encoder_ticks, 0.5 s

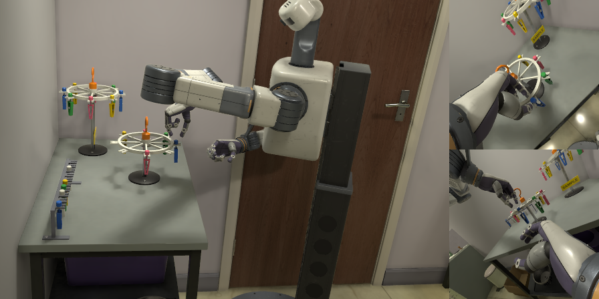R joints -34 47 -10 122 139 -33 -39, 292 -115 74, -15 97 -20, 97 19 18, 44, tips 15 17 124, 24 76 125, 7 76 126, -10 40 66, -21 39 60. L joints 98 17 -98 121 61 -94 112, 441 -11 178, -3 0 -100, -99 -12 3, 12, tips 16 -28 124, 15 -66 125, 7 -43 72, -10 -40 65, -21 -39 59. Torso joints 682. Base. Camera -23 1523 748, 17 -92 -36, -97 -22 10
1662,2588,1930,3438,3634,1667,1609,44,15,17,124,24,76,125,7,76,126,-10,40,66,-21,39,60,3161,2237,930,3430,2737,973,3325,12,16,-28,124,15,-66,125,7,-43,72,-10,-40,65,-21,-39,59,682,0,0,2048

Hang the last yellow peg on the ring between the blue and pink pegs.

1662,2587,1931,3437,3635,1666,1608,43,15,17,124,23,76,125,7,77,125,-10,40,66,-21,39,60,3190,2479,921,3492,2722,1056,3160,11,16,-28,124,15,-66,125,6,-43,74,-10,-40,65,-21,-39,59,682,0,0,2048
